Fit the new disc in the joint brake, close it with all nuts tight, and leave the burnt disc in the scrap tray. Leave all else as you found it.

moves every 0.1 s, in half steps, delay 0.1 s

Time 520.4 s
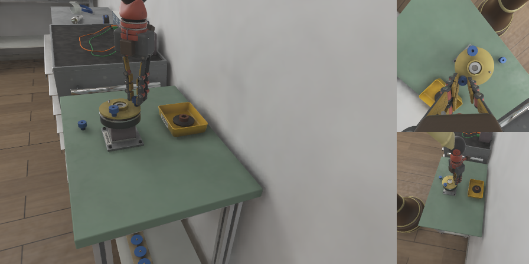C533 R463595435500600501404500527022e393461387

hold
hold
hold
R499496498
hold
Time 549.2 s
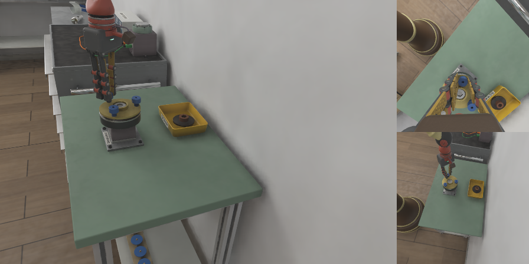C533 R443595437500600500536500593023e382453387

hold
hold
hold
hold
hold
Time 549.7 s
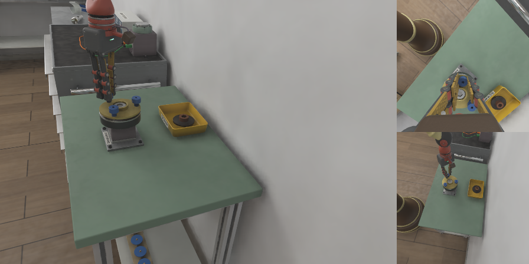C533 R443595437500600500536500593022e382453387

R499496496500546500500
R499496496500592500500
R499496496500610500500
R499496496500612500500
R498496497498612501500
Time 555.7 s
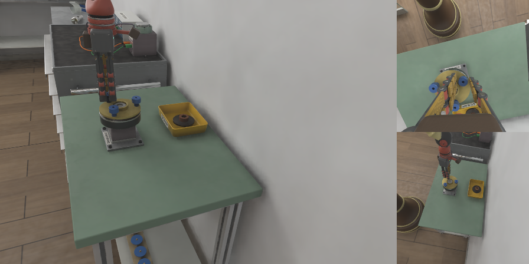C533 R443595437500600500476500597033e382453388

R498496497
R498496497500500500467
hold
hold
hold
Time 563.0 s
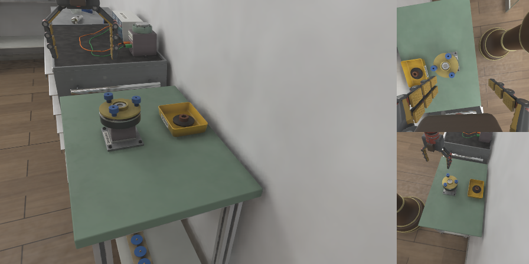C533 R433568429500600500405500467127e367435376

hold
hold
hold
hold
hold
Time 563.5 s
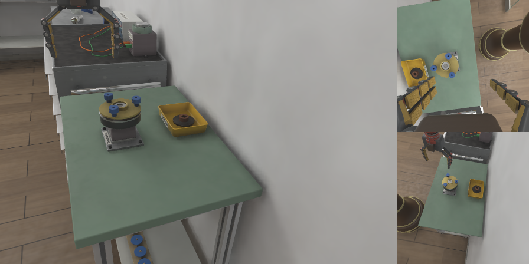C533 R433568429500600500405500467132e367435376

hold
hold
hold
hold
hold
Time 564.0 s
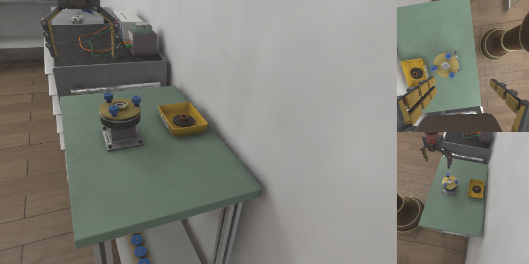C533 R433568429500600500405500467132e367435376

done
